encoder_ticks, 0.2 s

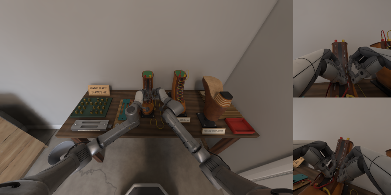R joints 21 16 -28 100 7 -23 39, 719 -40 123, 54 59 -60, 70 7 71, 0, tips 18 43 122, 20 57 123, 7 47 76, -11 43 67. L joints 29 20 -48 91 -46 -37 112, 713 -14 124, 65 -54 -54, -72 -22 -65, 0, tips 19 -45 123, 19 -57 124, 7 -48 71, -11 -45 63. Torso joints 673. Base. Head 0 42. Camera 139 0 618, 74 0 -67, 0 -100 0
2290,2225,1727,3183,2127,1787,2495,0,18,43,122,20,57,123,7,47,76,-11,43,67,2380,2277,1502,3086,1530,1631,3319,0,19,-45,123,19,-57,124,7,-48,71,-11,-45,63,673,0,0,2048,2048,2525

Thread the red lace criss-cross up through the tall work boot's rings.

2290,2225,1727,3183,2127,1787,2495,0,18,47,121,20,53,121,7,47,73,-11,43,64,2380,2277,1502,3086,1530,1631,3319,0,20,-52,120,20,-52,121,7,-48,68,-11,-46,61,673,0,0,2048,2048,2525
